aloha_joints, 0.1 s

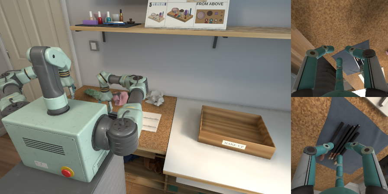R joints 94 -4 -96 73 -116 102 45, 503 101 56, 0 0 -100, -100 2 0, 35, tips 0 -26 147, 22 13 146, -22 13 146. L joints 96 60 -80 107 -130 130 1, 453 338 151, 0 0 -100, 100 -1 0, 34, tips 0 25 146, 21 -13 146, -21 -12 146. Torso joints 267. Base. Camera -337 -390 666, 85 22 -47, 26 -97 1
[1.678, 1.045, -1.393, 1.872, -2.266, 2.274, 0.018, 0.24, 0.000, 0.025, 0.146, 0.021, -0.013, 0.146, -0.021, -0.012, 0.146, 1.646, -0.065, -1.680, 1.268, -2.022, 1.784, 0.790, 0.25, 0.000, -0.026, 0.147, 0.022, 0.013, 0.146, -0.022, 0.013, 0.146, 0.267, 0.000, 0.000, 0.000]

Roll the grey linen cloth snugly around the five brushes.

[1.644, 0.996, -1.385, 1.851, -2.274, 2.245, 0.059, 0.26, 0.000, 0.026, 0.146, 0.022, -0.013, 0.147, -0.023, -0.013, 0.146, 1.660, -0.044, -1.677, 1.273, -2.015, 1.796, 0.759, 0.25, 0.000, -0.026, 0.147, 0.022, 0.013, 0.146, -0.022, 0.013, 0.146, 0.267, 0.000, 0.000, 0.000]
